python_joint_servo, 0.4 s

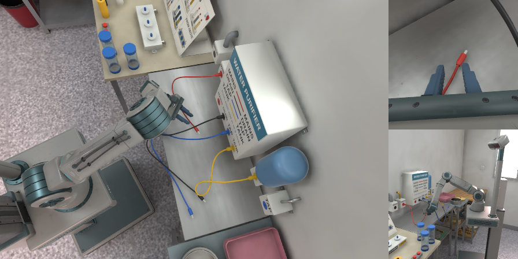R joints 8 61 40 108 74 -82 151, 608 42 52, 49 -66 -57, -81 -59 -1, 30. Torso joints 537. Base. Camera 336 -258 1033, 26 23 -94, 84 -53 10
arm.servo_j([0.137, 1.065, 0.703, 1.890, 1.283, -1.435, 2.644])
arm.gripper.move(0.030)
torso.move(0.537)
base.move(0.000, 0.000, 0.000)

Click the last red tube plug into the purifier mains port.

arm.servo_j([0.146, 1.094, 0.698, 1.779, 1.413, -1.492, 2.654])
